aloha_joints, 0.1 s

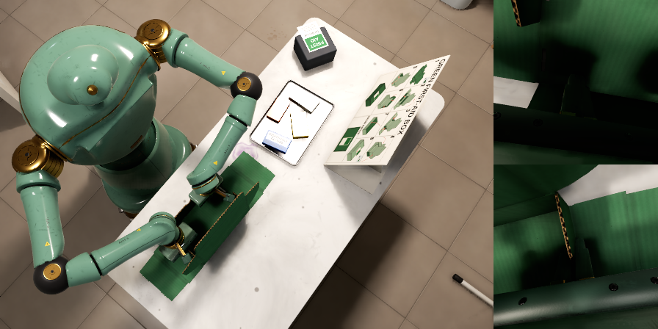R joints 113 40 -113 113 -138 78 -119, 565 -172 758, 35 -1 -94, -2 -100 0, 2. L joints 110 13 -105 97 118 -90 108, 490 8 762, -2 0 -100, -4 -100 0, 0. Torso joints 163. Base. Camera 794 -153 2093, -19 23 -95, 78 62 -1
[1.916, 0.219, -1.834, 1.698, 2.059, -1.568, 1.890, 0.00, 1.970, 0.692, -1.972, 1.970, -2.408, 1.367, -2.085, 0.02, 0.163, 0.000, 0.000, 0.000]

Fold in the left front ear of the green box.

[1.914, 0.231, -1.828, 1.675, 2.068, -1.576, 1.857, 0.00, 1.951, 0.686, -1.980, 1.954, -2.411, 1.349, -2.093, 0.00, 0.162, 0.000, 0.000, 0.000]
